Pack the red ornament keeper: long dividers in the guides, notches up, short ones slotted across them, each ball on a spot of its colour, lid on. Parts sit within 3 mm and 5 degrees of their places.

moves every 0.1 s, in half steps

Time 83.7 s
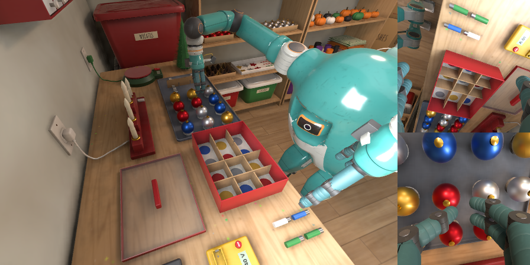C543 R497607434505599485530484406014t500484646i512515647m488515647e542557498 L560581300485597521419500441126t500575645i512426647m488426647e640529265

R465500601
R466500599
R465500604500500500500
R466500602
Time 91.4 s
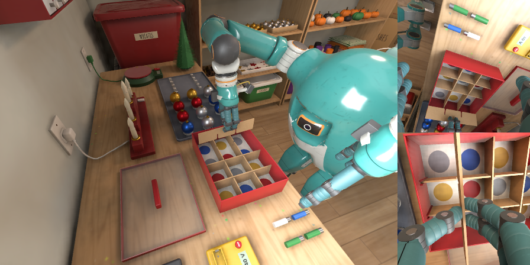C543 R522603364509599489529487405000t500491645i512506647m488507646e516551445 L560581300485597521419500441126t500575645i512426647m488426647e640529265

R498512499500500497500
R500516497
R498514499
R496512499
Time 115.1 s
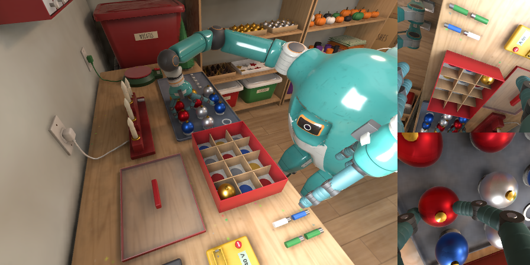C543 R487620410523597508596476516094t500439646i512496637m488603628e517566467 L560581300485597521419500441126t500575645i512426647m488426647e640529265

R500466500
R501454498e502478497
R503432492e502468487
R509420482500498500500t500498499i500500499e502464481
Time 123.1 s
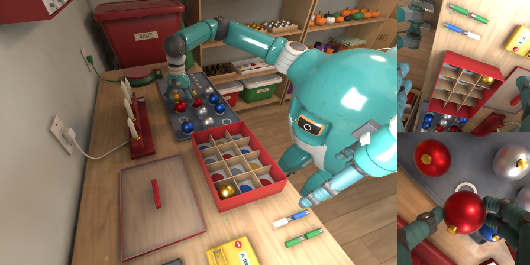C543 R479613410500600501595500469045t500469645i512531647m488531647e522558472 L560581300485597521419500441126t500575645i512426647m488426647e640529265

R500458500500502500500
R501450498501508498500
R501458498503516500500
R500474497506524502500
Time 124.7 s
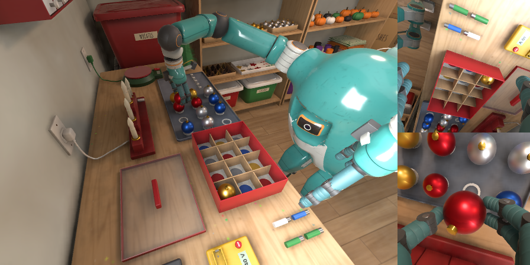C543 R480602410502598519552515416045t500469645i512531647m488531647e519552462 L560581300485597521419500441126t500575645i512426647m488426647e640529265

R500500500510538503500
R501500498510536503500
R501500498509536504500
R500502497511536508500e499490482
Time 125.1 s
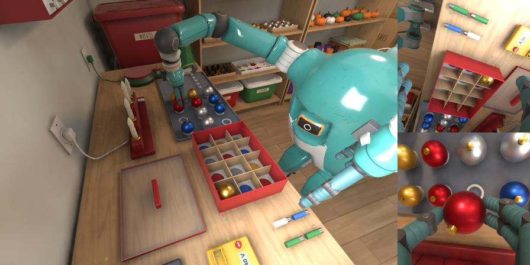C543 R480602410506597525527523406045t500469645i512531647m488531647e518551458 L560581300485597521419500441126t500575645i512426647m488426647e640529265

R500500497512534511500e503478480
R501500498512534511500
R501500498512534511500
R501500498512532511500
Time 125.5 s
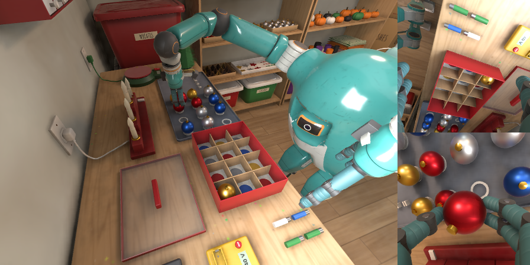C543 R480603410506595532499532405045t500469645i512531647m488531647e518548454 L560581300485597521419500441126t500575645i512426647m488426647e640530265

R501500498512532511500e501484478
R500500500508526509500
R500498497507520508500e504486485
R500502500505516506500
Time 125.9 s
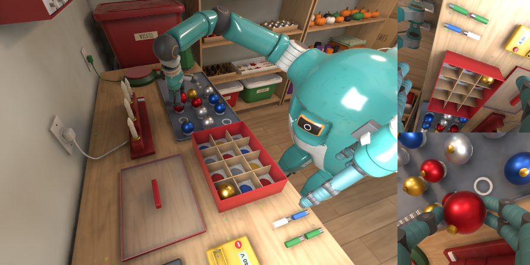C543 R480603410506592538478538410045t500469645i512531647m488531647e518545450 L560581300485597521419500441126t500575645i512426647m488426647e640529265

R500500500505516506500
R500500500507524508500
R500500497510530510500e502486474
R500502497512532511500e506478469
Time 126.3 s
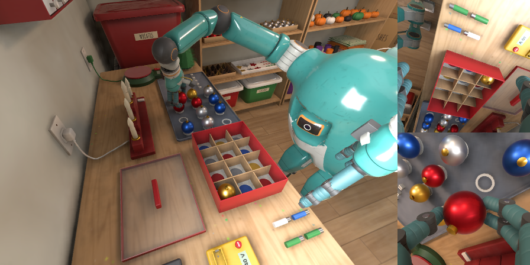C543 R480603410507591541461541417045t500469645i512531647m488531647e519544447 L560581300485597521419500441126t500575645i512426647m488426647e640530265

R501500498512534511500
R501502498512534511500e500492473
R501506498512532511500e501490468
R500526497508522509500
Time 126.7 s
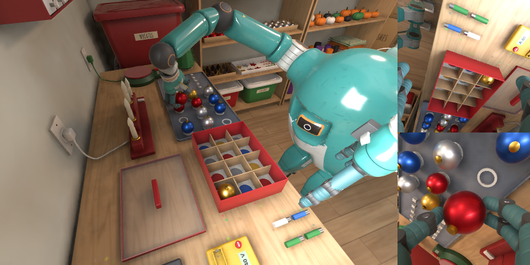C543 R480603409511588547439543434045t500469645i512531647m488531647e519541441 L560581300485597521419500441126t500575645i512426647m488426647e640529265

R500550500505512504500
R499556502e491520496
R500546500e495512496
R501524498
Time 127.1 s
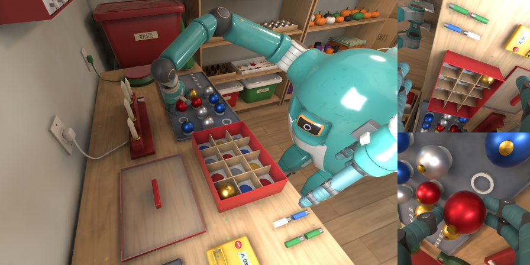C543 R480613409512587548435544438045t500469645i512531647m488531647e518545439 L560581300485597521419500441126t500575645i512426647m488426647e640530265

hold
R500500500
hold
R500504500
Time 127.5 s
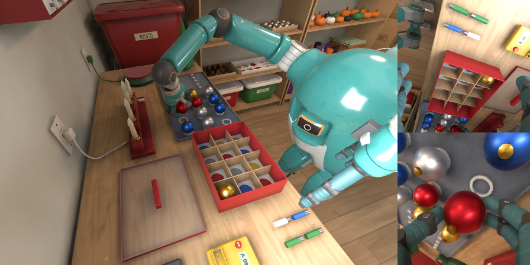C543 R480614409512587548435544438045t500469645i512531647m488531647e517545439 L560581300485597521419500441126t500575645i512426647m488426647e640530265

R499518502
R499532504
R499538504
R499536502
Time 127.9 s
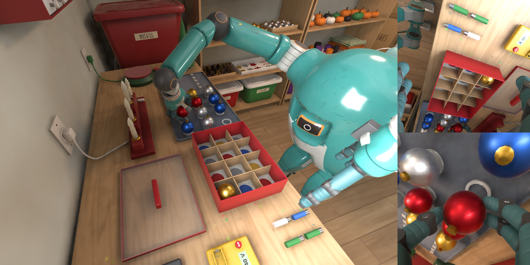C543 R480621410512587548435544438045t500469645i512531647m488531647e516548439 L560581300485597521419500441126t500575645i512426647m488426647e640530265

R500528500
R500520500
R500514500
R500510500
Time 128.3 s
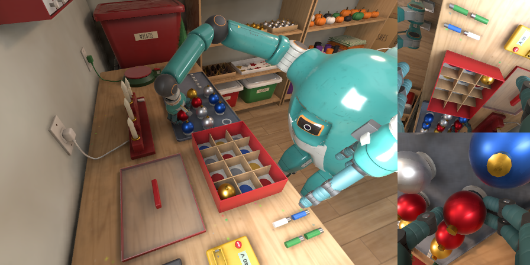C543 R480625410512587548435544438045t500469645i512531647m488531647e515550439 L560581300485597521419500441126t500575645i512426647m488426647e640530265

R500506500
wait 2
Rt500504499i500497499m500497499
Rt500501500i500500501m500500501
Rt500498500i500502500m500502500
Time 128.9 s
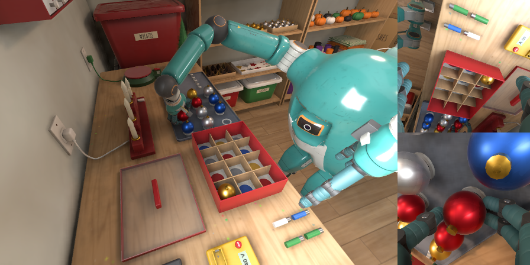C543 R480626410512587548435544438046t500468645i512531647m488531647e515551439 L560581300485597521419500441126t500575645i512426647m488426647e640530265

Rt500497500i500503500m500503500
Rt500496500i500504500m500504500
Rt500493500i500508500m500507500
Rt500491500i500509500m500508500
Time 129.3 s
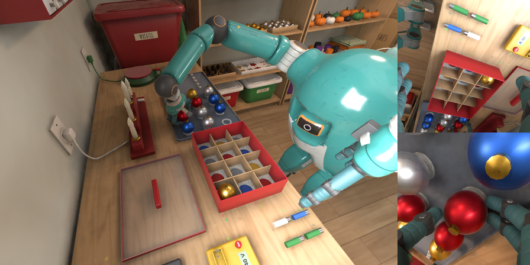C543 R480626410512587548435544438054t500464645i512535647m488536647e515551439 L560581300485597521419500441126t500575645i512426647m488426647e640530265

hold
Ri500508499
Ri500508499
Ri500508500
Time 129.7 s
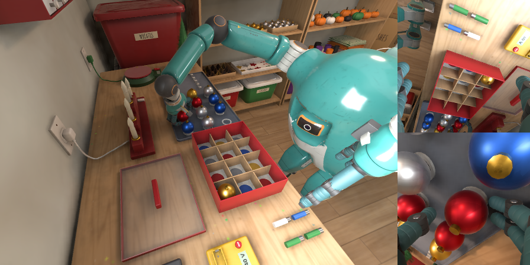C543 R480626410512587548435544438066t500457645i512539646m488542647e515551439 L560581300485597521419500441126t500575645i512426647m488426647e640530265

Ri500508500
Ri500508500
Ri500509500
hold
Ri500509501
hold
Ri500509501
R498500496i500510501
R498494493
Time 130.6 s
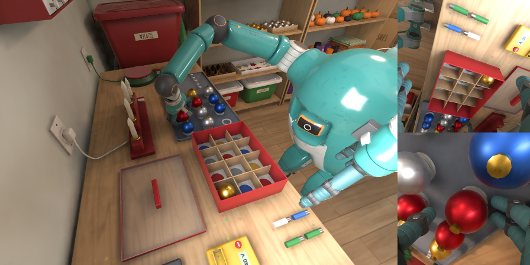C543 R480625410512587548435543438068t500457645i512542647m488542647e515550439 L560581300485597521419500441126t500575645i512426647m488426647e640530265

R497488490
R497484490
R495472486i500498499
R494456478i500494499
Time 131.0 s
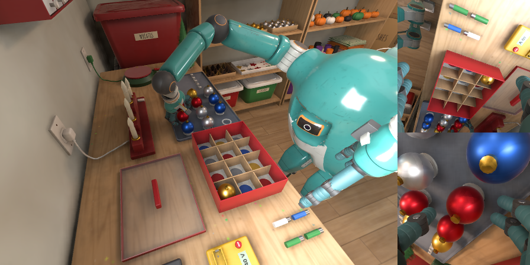C543 R479620407512587548435543438070t500457645i512548647m488542647e516550437 L560581300485597521419500441126t500575645i512426647m488426647e640530265

R494438478i500493500e509474474
R497418488e515464486
R500420500494502501500e516464509
R503448510484502505500i500499500
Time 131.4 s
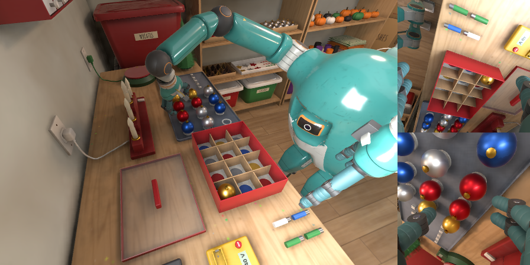C543 R479605405512588545434541437068t500457645i512542647m488542647e518543435 L560581300485597521419500441126t500575645i512426647m488426647e640529265

R504474515474502508500
R502490517470504507500
R502496514472504507500
R503498510481502506500
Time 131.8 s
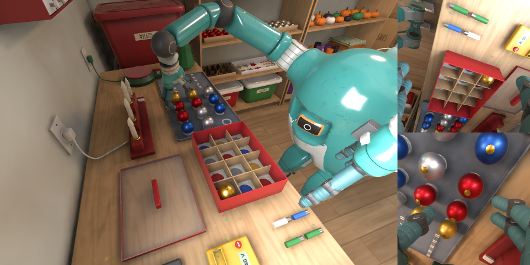C543 R479603408507596527431524432068t500457645i512542647m488542647e521540450 L560581300485597521419500441126t500575645i512426647m488426647e640530265

R502500507484502505500
R502500507481502506500
R502502511475504506500
R502504514468504509500
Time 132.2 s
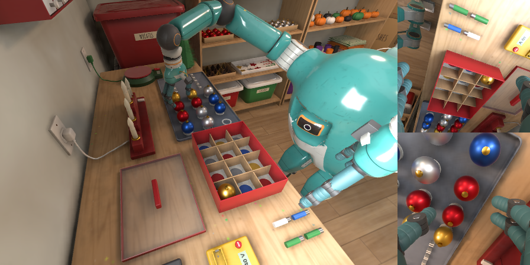C543 R480603409503599511429510431068t500457645i512542647m488542647e524540460 L560581300485597521419500441126t500575645i512426647m488426647e640530265

R503508512471504508500
R503516512484502505500e516504539
R502518507
R500510503
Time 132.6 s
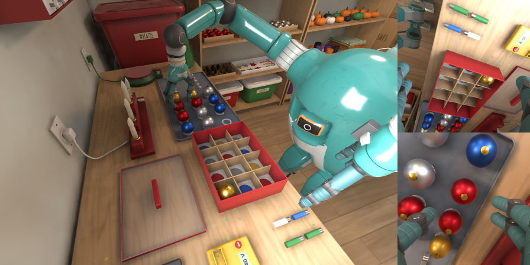C543 R480606411500600500428500431068t500457645i512542647m488542647e527542469 L560581300485597521419500441126t500575645i512426647m488426647e640530265

hold
hold
hold
R500500500498488499500t500499500i500501500m500501500
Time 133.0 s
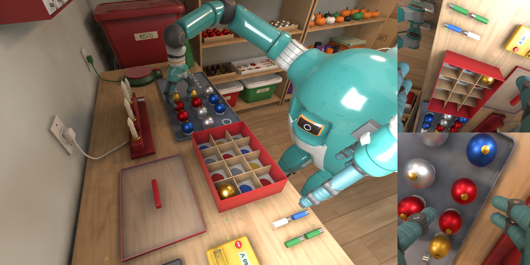C543 R480606411500600500428500430068t500457645i512542647m488542647e527542470 L560581300485597521419500441126t500575645i512426647m488426647e640530265

R503500500498474499500
R503502500500466497500
R503502500498464496500m500501500
R503500500498462496500
